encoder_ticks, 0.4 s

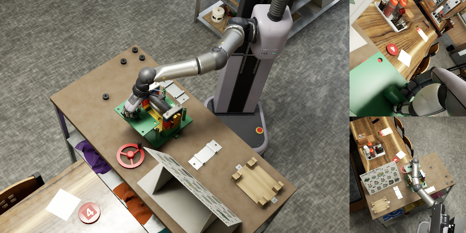R joints 109 22 -85 55 -98 64 151, 460 -619 188, -9 10 -99, 63 -76 -13, 8, tips 10 23 106, 17 43 101, 5 45 100, -11 68 102. Torso joints 764. Base. Camera 1411 -588 1646, -54 7 -84, 5 100 6
3290,2295,1083,2674,931,2773,3768,8,10,23,106,17,43,101,5,45,100,-11,68,102,764,0,0,2048

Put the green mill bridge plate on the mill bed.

3394,2199,997,2784,876,2872,3750,0,11,53,96,17,31,94,4,32,92,-11,68,102,764,0,0,2048
